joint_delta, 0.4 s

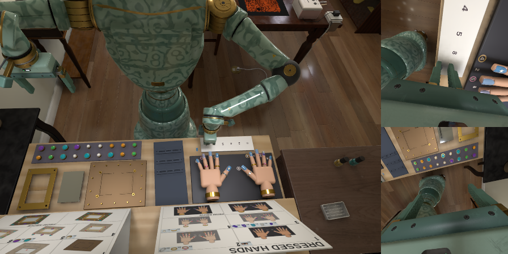R joints 123 68 -86 124 -116 136 -171, 357 -295 1142, -1 1 -100, 1 -100 -1, 110. L joints 83 49 -108 117 90 -82 3, 384 214 802, 0 0 -100, 100 -6 0, 17. Torso joints 315. Base. Camera 784 75 1682, -47 7 -88, 5 100 5

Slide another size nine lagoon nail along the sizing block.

R500500500500500500500500 L502491506475513502510501 B500500500
